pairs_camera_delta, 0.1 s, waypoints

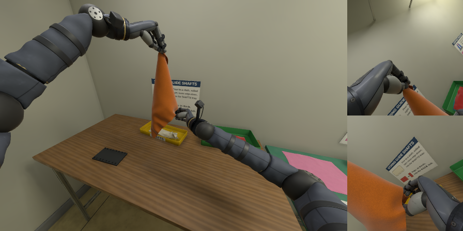R -7 -14 611, -89 -10 44, 45 -39 80, 26, tips 15 27 124, 21 68 125, 4 68 125, -13 66 122, -27 69 110. L -42 -260 456, 55 42 72, -59 81 -2, 0, tips 10 -43 124, 20 -46 124, 4 -53 127, -13 -47 122, -28 -49 110. Base. Head 0 26. Camera 1399, 0 -90 -44

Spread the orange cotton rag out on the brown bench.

R: position x=+1 y=+0 z=-1 rotation rx=+0.0 ry=+0.7 rz=+0.4 grip=-7 thumb thumb_x=+1 thumb_y=+4 thumb_z=-1 index index_x=+0 index_y=-5 index_z=-1 middle middle_x=+0 middle_y=-2 middle_z=+0 ring ring_x=+0 ring_y=-5 ring_z=+0 little little_x=+0 little_y=-5 little_z=+0 | L: position x=+0 y=+0 z=-1 thumb thumb_x=+7 thumb_y=-19 thumb_z=-7 index index_x=-1 index_y=+8 index_z=-3 middle middle_x=+1 middle_y=+8 middle_z=-4 ring ring_x=+0 ring_y=+0 ring_z=+0 | base forward=-1 left=+0 turn_left=+0.0 | head pan=+0.0 tilt=-0.3
